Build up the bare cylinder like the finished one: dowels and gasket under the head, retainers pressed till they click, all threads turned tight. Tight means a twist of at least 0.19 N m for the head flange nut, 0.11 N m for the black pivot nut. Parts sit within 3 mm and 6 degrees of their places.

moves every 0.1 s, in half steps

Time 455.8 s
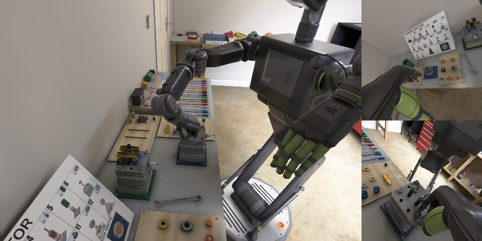C534 R510629416494598516593500536009t515530625i515563626m506544574r490540566l478539560e518568463 L565577335500600501591500542096t515512623i521394624m504394625r487393622l472396602e644575323

Rt500505500i501495500
R502500504t500502499i500497499
R502500504500506500500t501506498i501493498m500500499r500501499l500500499
R500498504500528500500t501510497i502489496m500500497r500500497l501500497
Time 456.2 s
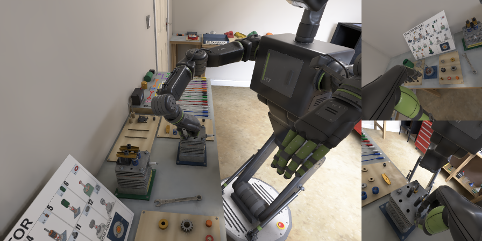C534 R510629416495598517595500532003t515534624i516559625m506544574r490540565l478539559e518569463 L565577334500600501591500542096t515512623i521394624m504394625r487393622l472396602e644575323

R498498504500554500500t500507498i501493498e485502530
R496498504498578500500m500500497r500500497l501501497
R496498504498594500500t501507498i501492498m500500497r500500497l501501497e469502589
R498498506498604500500t502508498i502490497m500500497
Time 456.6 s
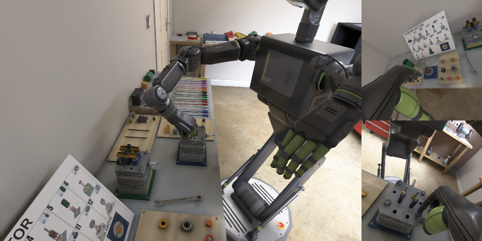C534 R510629416505598517596500472000t515537623i516557625m507544570r490540561l479540555e513569476 L565577334500600501591500542096t515512623i521394624m504394625r487393622l472396602e644575323

R498496506498606500500t502508498i502490497m500500497r500500497l500500498e474498617
R498496506498604500500t502508497i502491496m500500497l500500498
R498496508498602500500t502509497i501490496m500500497r500501497l500500498e491482608
R500496508498600500500t502510497i501488496m500500497l500501498e499472600
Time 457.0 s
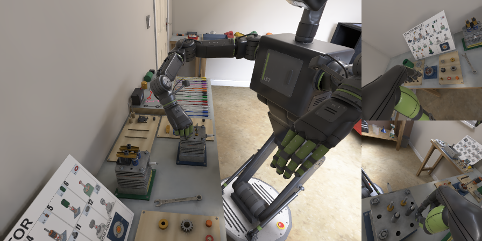C534 R510629416515599508549500413000t514538623i517558625m507544566r490540558l479540553e509567500 L565577334500600501591500542096t515512623i521394624m504394625r487393622l472396602e644575323

R502496508498596500500m500500497e503462582
R502498506498586500500m500500497r500501499l500501499e508450560
R502498506498572500500m500501498 Le494502500
R502500506498548500500
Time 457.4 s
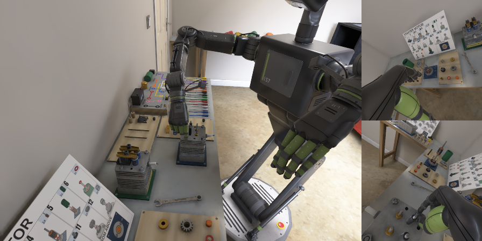C534 R510628417517599497492498400000t515539623i516556625m507545563r490541557l479541552e510556513 L565577334500600501591500542096t515512623i521394624m504394625r487393622l472396602e644576323

Rt502508497i502488495r499501499l500501499
Rt501504499i501494498
R502506506502500500500r499501499
Rt501506498i502492497
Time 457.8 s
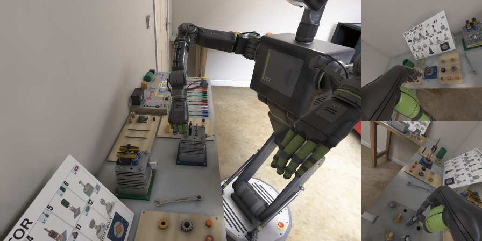C534 R510627416517598496487498401000t516541622i517554624m507545563r490542556l478542551e511553513 L565577334500600501591500542096t515512623i521394624m504394625r487393622l472396602e644575323

Ri501492497
Rt500504499i501494498r500501500
Rt500502500i500496499m500500501r500500501l501499501
Rt500496501i500502500m500501504r500500503l501498503
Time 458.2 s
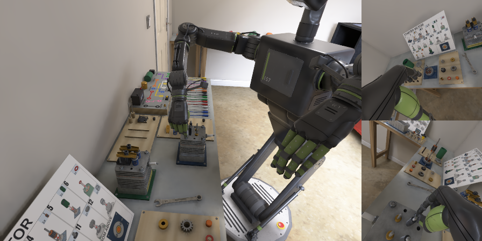C534 R510627416517598496487498401000t516542622i517554624m507545563r490542557l479542551e511553513 L565577334500600501591500542096t515512623i521394624m504394625r487393622l472396602e644575323

Rt499490502i498508501m500499510r500498508l501498506
Rt499488502i498509501r500499505l500499504
Rt499487502i498510501
Rt499490501m499500503r500500502l500500502
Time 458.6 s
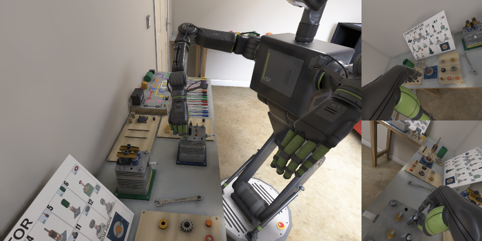C534 R510628417517598496488499401009t515530624i515564625m507544573r490541562l478540556e511553513 L565577334500600501591500542096t515512623i521394624m504394625r487393622l472396602e644575323

Rt500498500i500502500
Ri500499500r500500502
Rt500502500r500500502l500500502
hold
R502488502t500501500r500499501
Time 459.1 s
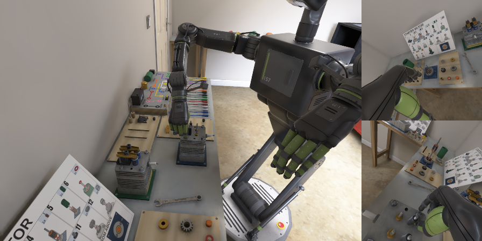C534 R510628417517599497488499401009t515530624i515564625m506544574r490541565l478540559e511553513 L565577334500600501591500542096t515512623i521394624m504394625r487393622l472396602e644575323

R502472502r500499501l501499501
R500458502
R502450502
R502450502
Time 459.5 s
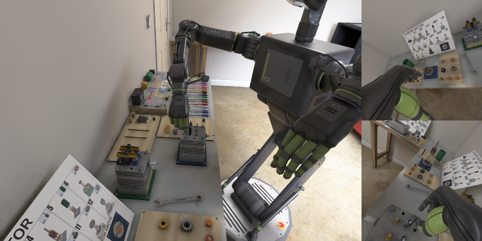C534 R510619417517599496488498401009t515530624i515563625m506544574r490540566l479539560e511550515 L565577334500600501591500542096t515512623i521394624m504394625r487393622l472396602e644575323

R502456504
R500472504
R500488502
R500496502
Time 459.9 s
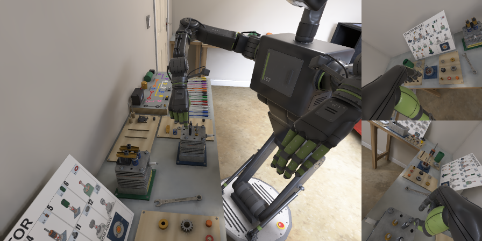C534 R510614417517599497488499401009t515530624i515563625m506544574r490540566l479539560e512548516 L565577334500600501591500542096t515512623i521394624m504394625r487393622l472396602e644575323

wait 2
Rt500498501i499503501
Rt500488502i499515502
Rt500473502i499530501
Rt500464499i500536498
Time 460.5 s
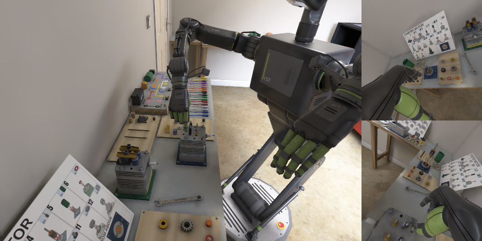C534 R510614417517599497488499401038t515512627i514585628m506544574r490540566l479539560e512548516 L565577334500600501591500542096t515512623i521394624m504394625r487393622l472396602e644575323

Rt501469496i501527496
hold
Rt500493498
Ri500504499
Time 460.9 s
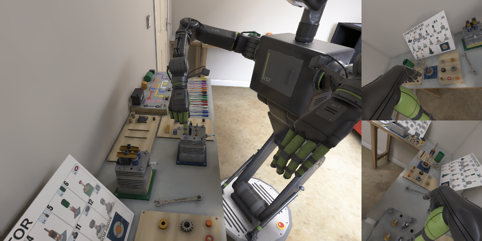C534 R510614417517599497488499401070t515488623i515601625m506544574r490540566l479539560e512548516 L565577334500600501591500542096t515512623i521394624m504394625r487393622l472396602e644575323

hold
hold
R502500502498490502500t500502501i500498501
R502502502496478506500t500511501i500488501
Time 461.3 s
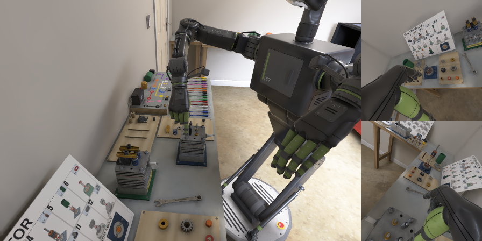C534 R510615417516599497493498400070t515489623i515603625m506544574r490540566l479539560e512549516 L565577334500600501591500542096t515512623i521394624m504394625r487393622l472396602e644575323

R502506502494464510500t500511501
R502510502492454512500t500513501i500488496
R502514502490444514500i500489488
R502514500489438516500i501487483e493540478
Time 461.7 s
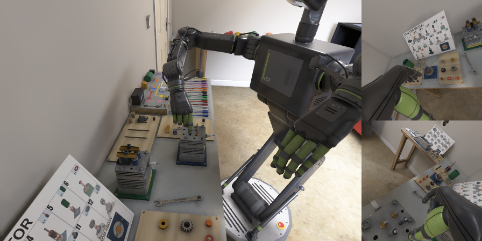C534 R510617417507600495530493405045t515504626i515583618m506544574r490540566l479539560e510557515 L565577334500600501591500542096t515512623i521394624m504394625r487393622l472396602e644575323

R504516500489436518500t500501497i501490486
R504514500491436518500t500504493i501490493
R502514502491436518500t501509486i501490498
R500516502491436516500t501511484i501495500
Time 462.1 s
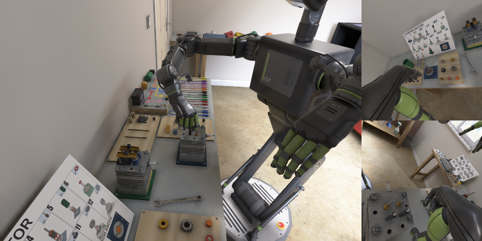C534 R510621416498599489571494430031t516511616i517570608m506544574r490540566l479539560e509565509 L565577334500600501591500542096t515512623i521394624m504394625r487393622l472396602e644575323

R502518502490442514500t501510487i501495500e497516464
R502520502492452512500t500510494i500496500 Le500498500
R500524504496472508500t501510498
R500528504498490504500t500502499i500498499l500500499
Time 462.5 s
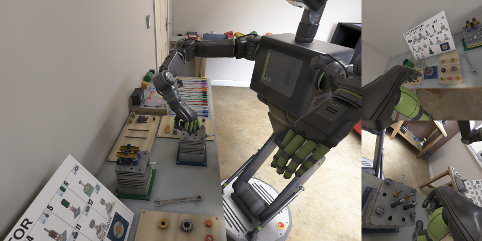C534 R510626416495598483589497454017t517523607i517566608m506544574r490540566l479539560e509568503 L565577334500600501591500542096t515512623i521394624m504394625r487393622l472396602e644575323

R502520504t501507497i502491496m500500498r500501498l500500498
R502506502t500502500i500499500m501500500r500501500l500500499
Rm500500501r500500501
R500498502t500500501i499502502m500500501r500500501l500500501
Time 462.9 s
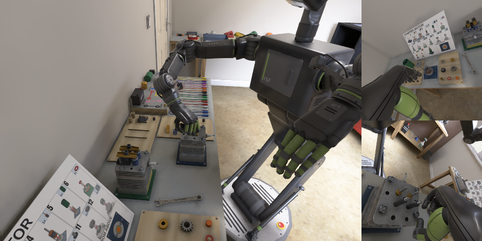C534 R510628416494598483589497454013t517526606i518565607m506544574r490540566l479539559e509569503 L565577334500600501591500542096t515512623i521394624m504394625r487393622l472396602e644575323

R500498502t501501501i500502501
R500504502500496500500
R500512502500494500500t500501500
R500514502498496500500
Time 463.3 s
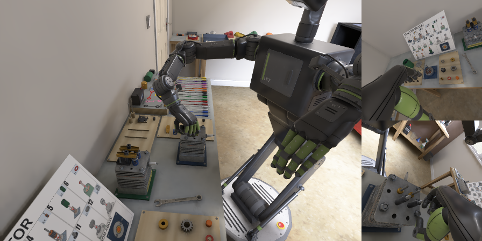C534 R510630415495598483590497457012t518527607i518566608m506544574r490540566l478539560e509570502 L565577334500600501591500542096t515512623i521394624m504394625r487393622l472396602e644575323

R500512502
R500510502
R500510502
hold
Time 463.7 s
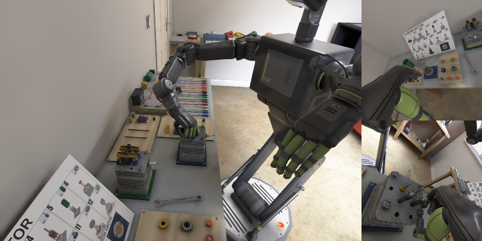C534 R509633415495598482590497457012t517528606i518566608m506544574r490540566l478539560e509572502 L565577334500600501591500542096t515512623i521394624m504394625r487393622l472396602e644575323

hold
R502498504500498500500
hold
hold
Rt500505500i500495500
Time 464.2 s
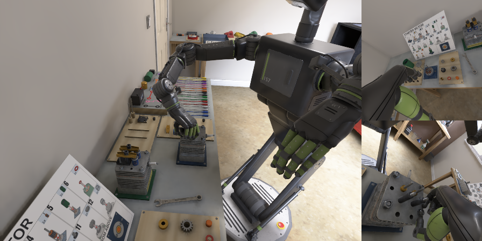C534 R509633415495598482590497458012t517528606i518566608m506544574r490540566l478539560e509572502 L565577334500600501591500542096t515512623i521394624m504394625r487393622l472396602e644575323

hold
Ri500495500
Rt500502500i500495500
Ri500495500
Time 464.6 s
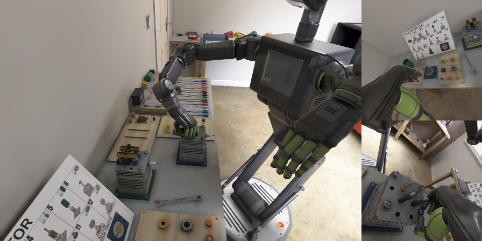C534 R510633415495598482590497457005t517533607i518561608m506544574r490540566l478539560e509572502 L565577334500600501591500542096t515512623i521394624m504394625r487393622l472396602e644575323

R500498502t500502500i500497500
Rt500503500i500500499
Rt500499500i500498499
Rt501509495i502488494m500500499r500500498l501500499
Rt503519488i505479486m500500497r500500497l501500497
Rt504526482i506474479
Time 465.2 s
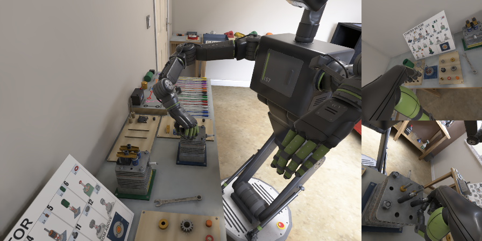C534 R510633415495598482590497458002t517535606i518559608m506544573r490541565l479539558e509572501 L565577334500600501591500542096t515512623i521394624m504394625r487393622l472396602e644575323

Rm500500497r500500497l501500497
R500498504500504500500t504526481i506474480m500500497r500500497l501501497
R500498504500518500500m500500497
R500500504500530500500m500500497r500500497l500500498
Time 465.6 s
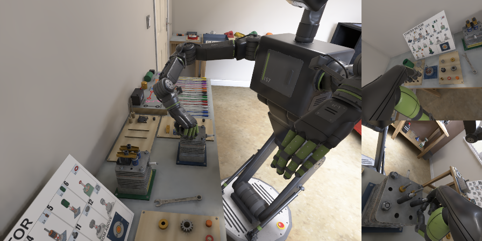C534 R509633415494598483588497452001t517536606i519559608m506544569r490540561l479540555e509572503 L565577334500600501591500542096t515512623i521394624m504394625r487393622l472396602e644575323

R500500504500538500500m500500497l500500498
R500500504500540500500m500500497r500501497l500500498
R500500504500540500500e501482526
R500500504500538500500m500500497r500501498l500501499
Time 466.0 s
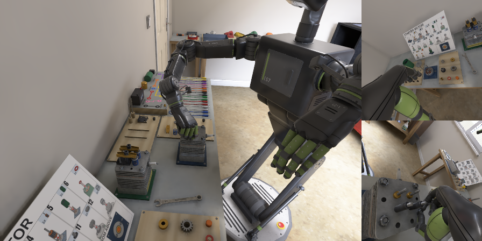C534 R509632415489598485571497429000t517536607i519559608m506544565r490541558l479540552e510570510 L565577334500600501591500542096t515512623i521394624m504394625r487393622l472396602e644575323

R500500504500540500500
R502500504498536500500t504526479i506472478m500501498r500501498l500501499
R502500504498522500500
R502500504
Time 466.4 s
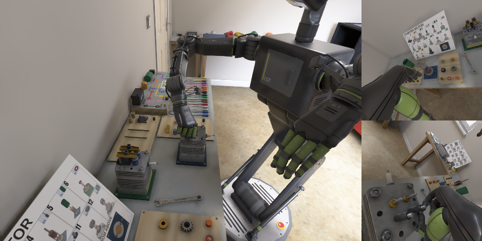C534 R509632416486598487552496414001t517536607i519559608m506545563r490542556l479541551e510566513 L565577334500600501591500542096t515512623i521394624m504394625r487393622l472396602e644575323

Rr499501499l499501499
R502500504500500500500
hold
hold
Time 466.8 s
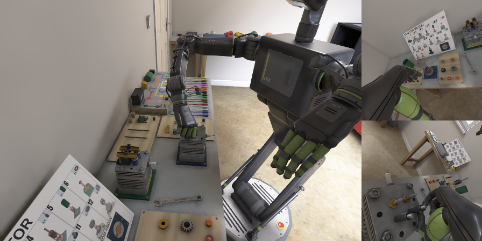C534 R509632416486598487551496414001t517536607i519559609m506545563r489543555l478542550e510566514 L565577334500600501591500542096t515512623i521394624m504394625r487393622l472396602e644575323

Rt503521486i504477485
Rt501508496i501491496
Rt500499500i500501500
Rt500497500i500503500
Rt501495500i500506500
Rt501491500i499508499m500499505r500498504l501498504
Rt500493500i499506499m500498507r500499505l501499504
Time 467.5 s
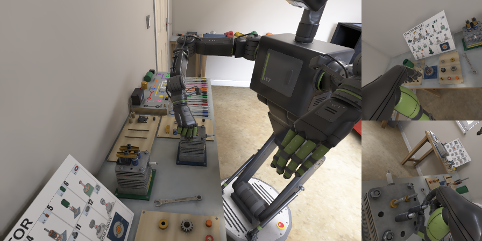C534 R509633416486598488551496414009t517531607i518564609m506544564r489542556l478541551e510566514 L565577334500600501591500542096t515512623i521394624m504394625r487393622l472396602e644575323

Rt500497500i499502499m500499509r500499505l501499504
Rm500500506l500499502
Rm500501504r500500502l500500502
Rr500500502l500500502
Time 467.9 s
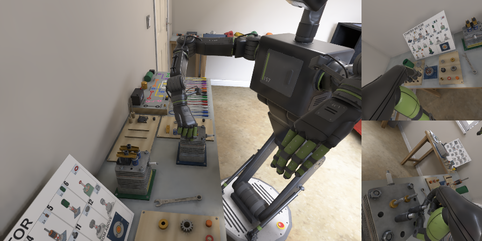C534 R509633416486598488551496414013t517528607i517567608m506544573r490542561l478540556e510566514 L565577334500600501591500542096t515512623i521394624m504394625r487393622l472396602e644575323

Rm500500502
Rm500500501r500500502l500500502
Rr500500502
hold
Rt500505500i501495500r500499503l501499502
R500498502500492500500
R502498502500484500500i500495500
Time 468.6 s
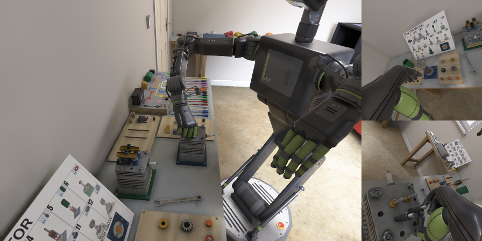C534 R509633416486598487553496415007t517531607i518563608m506543574r490541566l478539559e510567513 L565577334500600501591500542096t515512623i521394624m504394625r487393622l472396602e644575323

R502498502500488500500i500495500
R500498502500498500500i500495500
R500498502500514500500t500501500i501495500
R502498504500530500500t500503500i500501500e500472510
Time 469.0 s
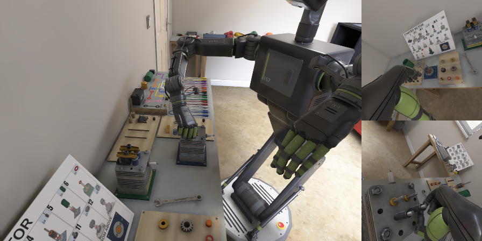C534 R509633416487598487554497416003t517533607i518559608m506543574r490541566l479539560e510567513 L565577334500600501591500542096t515512623i521394624m504394625r487393622l472396602e644575323

R500498506500536500500t500500499i500499499
R500498506500536500500t501510494i502489494m500500499r500500498l500500499
R500498504500538500500t503519488i505479487m500500497r500500497l501500497
R500498504500538500500t504525483i506474480
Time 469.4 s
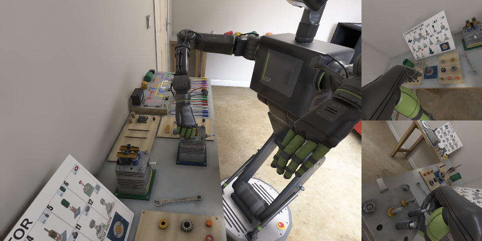C534 R509633416484598492529497404001t518535606i518559608m506544573r490541565l479539559e510559514 L565577334500600501591500542096t515512623i521394624m504394625r487393622l472396602e644575323

R500500504500536500500m500500497r500500497l501501497
R502500504500534500500t504525482i507473478m500500497r500500497l501501497e500492494
R502500504498522500500m500500497
Rm500500497r500500497l500500498
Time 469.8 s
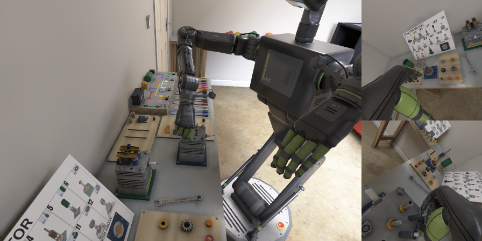C534 R509632416482598495507496400001t518536606i518559609m506544569r490540561l479540555e510557514 L565577334500600501591500542096t515512623i521394624m504394625r487393622l472396602e644575323

Rt503524483m500500497l500500498
hold
Rt502519488i505478485m500500498r500500498
Rt501507497i502491496m500500501r500501500
Rt500499500i500501500r500500501l500500501
Rt500496501i499503500
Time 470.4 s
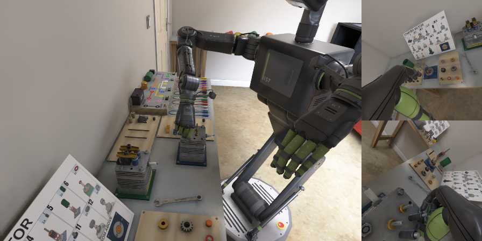C534 R509632416482598494506496400001t519536606i518559609m506544567r490541559l479540553e510557514 L565577334500600501591500542096t515512623i521394624m504394625r487393622l472396602e644575323

Rt500494501i499506500
Rt499491501i499508499m500500503r500500502l500500502
Rt499495500i499506499m500500505r500500504l501499504
Ri500502499m500500505r500500502l500500502
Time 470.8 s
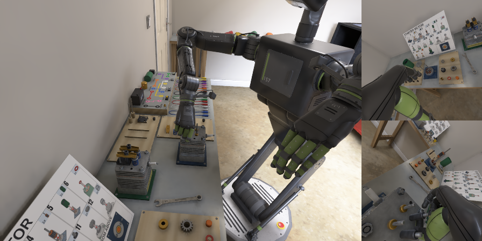C534 R509633416483598495506496400013t518527607i517567608m506544570r490540562l478540556e510557514 L565577334500600501591500542096t515512623i521394624m504394625r487393622l472396602e644575323

Rm500500504r500500502l500500502
Rr500500502l500500502
hold
Rr500500502
Rl501500501
Rr500500501
hold
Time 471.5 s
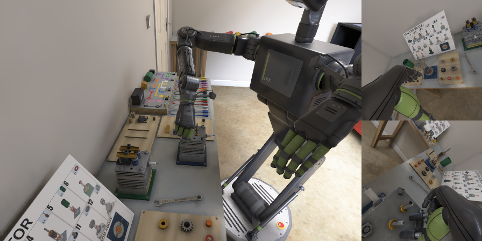C534 R509633416482598495507496400013t517528607i517567608m506543574r490540566l479539559e510557514 L565577334500600501591500542096t515512623i521394624m504394625r487393622l472396602e644575323

R502498502500496500500
R502498502502480500500
R500498502502464500500
R500498502500456500500e498518498
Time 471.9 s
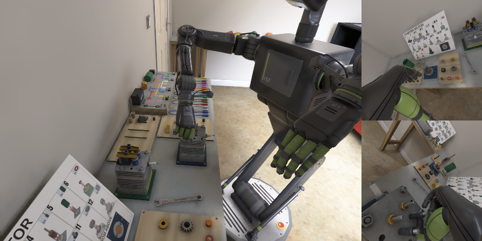C534 R509633416483598494521497402013t517528607i517567608m506543574r490540566l479539559e510555512 L565577334500600501591500542096t515512623i521394624m504394625r487393622l472396602e644575323

R500498500498452500500e498558510 Le498500500
R500500502500440500500e500576506
R502500504500432500500
R502496502498424500500
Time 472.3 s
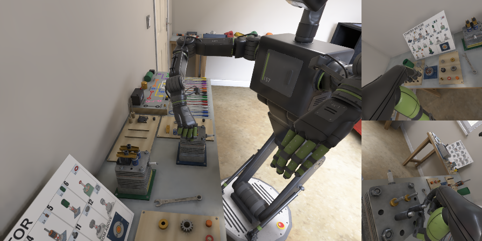C534 R509633416487598487559497419013t517528607i517567608m506543574r490540566l479539559e510568512 L565577335500600501591500542096t515512623i521394624m504394625r487393622l472396602e644575323

R504498500498420500500
R504498498500428500500e498518440
R502498500500440502500
R500498502500464502500
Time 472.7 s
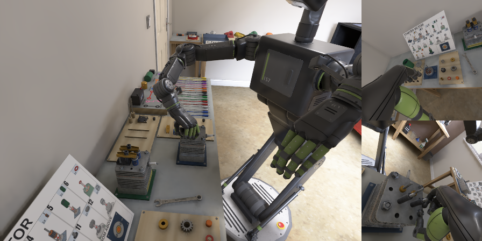C534 R510633415495598482592497460013t517528607i517567608m506543574r490540566l479539559e510573501 L565577334500600501591500542096t515512623i521394624m504394625r487393622l472396602e644575323

hold
R502498504500498500500
hold
Rt500504500i500495500
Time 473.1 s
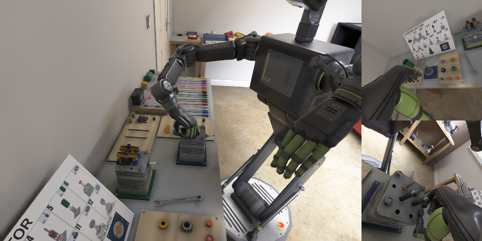C534 R510633415497598482594497466012t517528607i517567608m506543574r490540566l479539559e510574499 L565577335500600501591500542096t515512623i521394624m504394625r487393622l472396602e644575323

R500498502t500505500
Ri501495500
Ri501495500
Ri501495500
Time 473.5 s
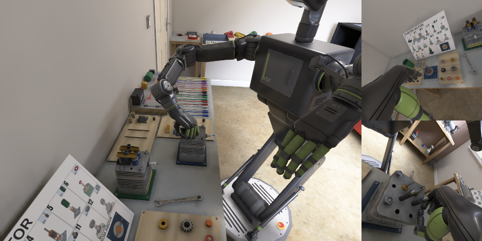C534 R510633415497598482594497466005t517533607i518561608m506543574r490540566l479539559e510574499 L565577334500600501591500542096t515512623i521394624m504394625r487393622l472396602e644575323

Rt500501500i500495500
Rt500503500i500500499
Rt500502498i500496497
Rt502513492i503486491m500500498r500500498l500500498
Rt503522485i505477484m500500497r500500497
Rt504525483i506475481m500500497l500500497
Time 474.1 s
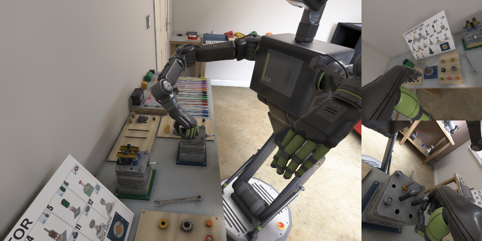C534 R510633415496598482594497466001t518535606i519558607m507544572r490540564l479539558e510574499 L565577334500600501591500542096t515512623i521394624m504394625r487393622l472396602e644575323

Rm500500497r500500497
R500500504500502500500t504526482i506474480m500500497r500500497l501501498
R500500504500514500500m500500497l501501498
R500500504500530500500m500500497r500500497l501501498
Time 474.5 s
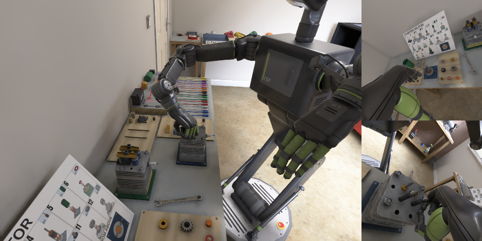C534 R510633415496598482592497462001t518535606i518558608m507544568r490540561l479540555e510573500 L565577334500600501591500542096t515512623i521394624m504394625r487393622l472396602e644575323

R500500504500538500500e499488532
R500500504500540500500m500500497r500501497l500500498
R500500504500540500500
R500500504498540500500m500500497r500501498l500500498
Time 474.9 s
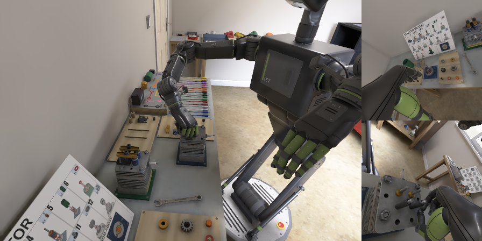C534 R509633415491598484577497437001t517535606i518558608m507544565r490541558l479540553e510571508 L565577334500600501591500542096t515512623i521394624m504394625r487393622l472396602e644575323

R500500504498540500500
R500500504500536500500
R500500504500524500500m500501499r499501499l500501499
hold
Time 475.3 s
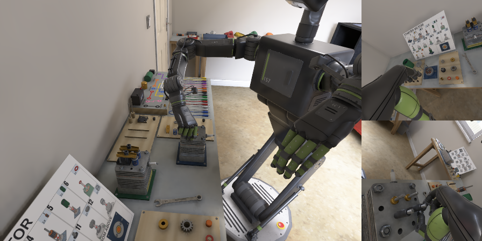C534 R509633416487598486560497420001t517536606i518559608m507544563r490541557l479541552e510569512 L565577334500600501591500542096t515512623i521394624m504394625r487393622l472396602e644575323

hold
Rt504521486i505478484r500501499
Rt502509495i502490495r500501500
R500500504500502500500t500499500i500501500r500499500
Rt500497500i500503500
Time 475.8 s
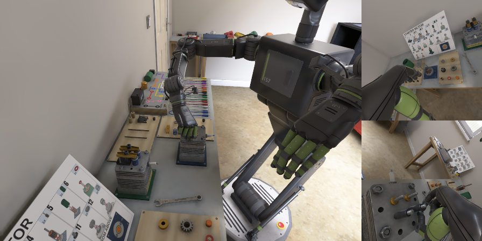C534 R509633416487598487558496419002t516535606i519559608m507545563r490542556l478541551e510569513 L565577334500600501591500542096t515512623i521394624m504394625r487393622l472396602e644575323

Rt500495500i499505500r500499500
Rt500492500i498508500m500499505r500499502l500499501
Rt501494500i499506499m500498507r500499506l500498505
Rt501497500i500503499m500498508r500500507l501498507
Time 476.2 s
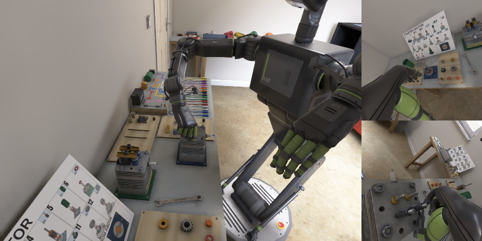C534 R509633416487598487558497419013t517527606i517567608m507543568r490540560l478540554e510569513 L565577334500600501591500542096t515512623i521394624m504394625r487393622l472396602e644575323

Rm500500506r500499506
Ri500499500m500501505r500500502l500500502
R502496502r500500502l500500502
hold
